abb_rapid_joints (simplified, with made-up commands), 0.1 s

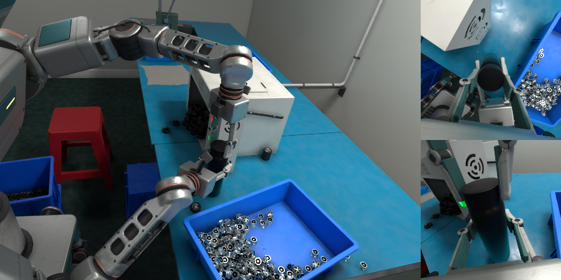R joints 46 1 -29 96 -158 61 -33, 726 76 874, 61 74 -29, 77 -63 0, 60. L joints 122 1 -106 45 -104 113 -144, 719 67 955, 0 0 -100, 53 -85 0, 58. Torso joints 176. Camera 514 -601 1491, 20 78 -60, 98 -15 13
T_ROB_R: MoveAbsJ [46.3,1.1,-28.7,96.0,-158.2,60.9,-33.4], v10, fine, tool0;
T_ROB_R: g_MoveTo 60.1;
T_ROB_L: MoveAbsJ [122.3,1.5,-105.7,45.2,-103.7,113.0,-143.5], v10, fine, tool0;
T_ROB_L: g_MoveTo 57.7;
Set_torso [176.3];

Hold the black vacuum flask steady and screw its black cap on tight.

T_ROB_R: MoveAbsJ [46.4,1.2,-28.7,96.0,-158.0,60.9,-33.5], v10, fine, tool0;
T_ROB_R: g_MoveTo 51.4;
T_ROB_L: MoveAbsJ [122.3,1.6,-105.6,45.4,-103.8,113.1,-141.6], v10, fine, tool0;
T_ROB_L: g_MoveTo 47.9;
